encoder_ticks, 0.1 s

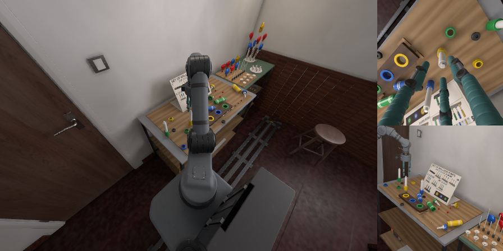R joints 50 -9 37 88 -17 65 -58, 472 -387 202, -1 1 -100, 0 100 1, 50. Torso joints 809. Base. Camera -4 115 848, 45 -44 -78, -70 -71 0
2618,1941,2471,3051,1850,2785,1386,50,809,0,0,2048

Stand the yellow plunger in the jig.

2614,1940,2475,3047,1855,2776,1393,50,809,0,0,2048
